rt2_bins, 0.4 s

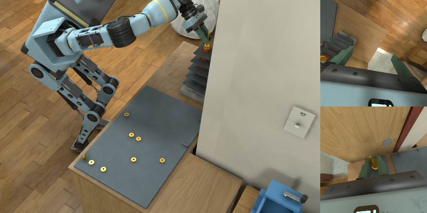R 693 -64 1080, 70 -22 -68, -30 -95 1, 20. L 566 162 1130, 0 0 -100, 0 100 0, 110. Base. Camera 854 -1401 2143, -17 64 -75, 96 29 2

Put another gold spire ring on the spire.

0 128 128 114 128 128 128 232 128 128 128 128 128 128 0 128 128 128
